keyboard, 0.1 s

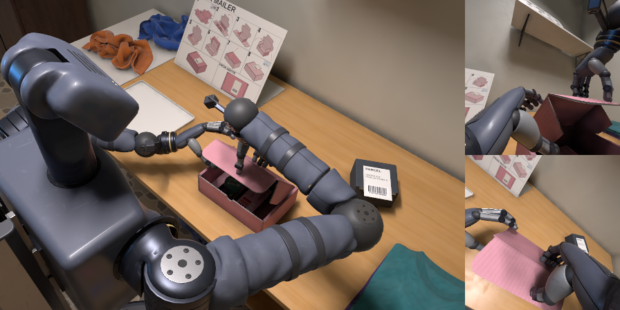R 71 778 700, -14 98 -15, 66 21 72, 54, tips 15 12 125, 21 81 125, 4 82 125, -12 82 121, -27 84 109. L 7 837 806, 87 34 -36, -50 66 -56, 84, tips 15 7 124, 21 -92 125, 4 -93 124, -13 -92 121, -28 -90 109. Base. Camera 1752, 3 73 68, 100 -4 0

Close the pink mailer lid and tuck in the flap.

L> a6 w4 x10 thumb 0 -2 0
